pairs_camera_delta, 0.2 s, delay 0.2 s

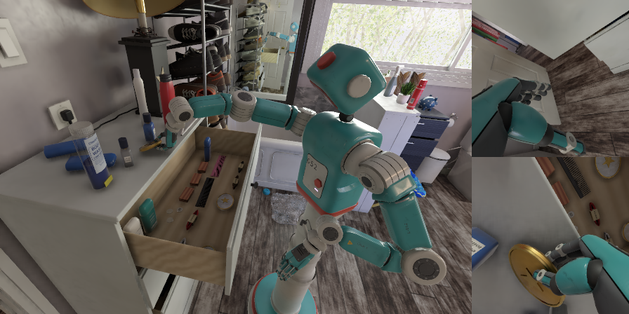R -262 -48 729, -92 22 32, 36 82 45, 6, tips 10 22 82, 12 38 83, 3 37 83, -9 36 80, -18 35 72. L 154 312 613, -5 84 55, 92 -17 34, 63, tips 10 8 81, 14 -69 82, 3 -70 83, -8 -70 80, -19 -69 68. Camera 649, 5 -84 -55

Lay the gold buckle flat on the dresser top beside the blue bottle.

R: position x=+0 y=-5 z=-4 rotation rx=-0.1 ry=+0.6 rz=-0.9 grip=+3 thumb thumb_x=+0 thumb_y=-2 thumb_z=+0 index index_x=-1 index_y=+2 index_z=+0 middle middle_x=-1 middle_y=+2 middle_z=+0 ring ring_x=+0 ring_y=+1 ring_z=-1 little little_x=+1 little_y=+1 little_z=+0 | L: position x=+0 y=+0 z=+0
